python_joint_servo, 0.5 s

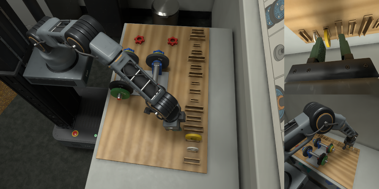R joints 28 54 72 12 39 -35, 614 -264 125, 28 0 -96, 3 100 1, 34. Torso joints 541. Base. Camera 575 -585 1006, -12 45 -89, 99 12 -7
arm.servo_j([0.484, 0.950, 1.265, 0.209, 0.681, -0.604])
arm.gripper.move(0.034)
torso.move(0.541)
base.move(0.000, 0.000, 0.000)

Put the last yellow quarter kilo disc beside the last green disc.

arm.servo_j([0.481, 1.270, 0.801, 0.229, 0.757, -0.599])
